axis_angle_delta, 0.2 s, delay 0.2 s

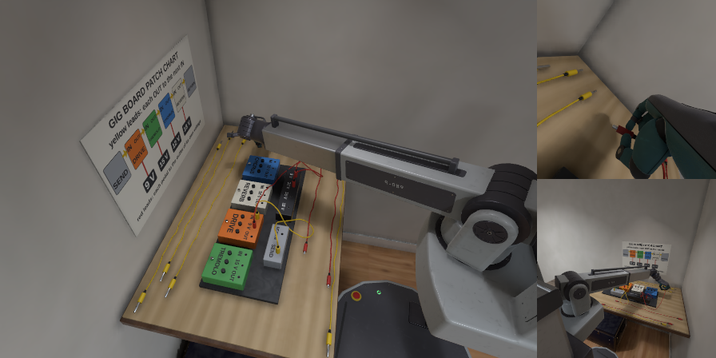R 728 -391 79, -12 -18 -98, 16 -97 16, 0, tips 18 38 103, 19 59 103, 7 32 70, -8 29 64, -17 31 56. Base. Camera 358 534 902, 24 -65 -72, -94 -33 -1

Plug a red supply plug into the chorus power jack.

position: -1.0 1.7 1.5; rotation: -0.20 0.96 0.20 9.8; thumb: 0.0 0.4 -0.3; index: 0.0 -0.4 -0.2; middle: 0.0 0.0 0.0; ring: 0.0 0.0 -0.1; little: 0.1 0.0 0.0
base: 0.0 0.0 0.0
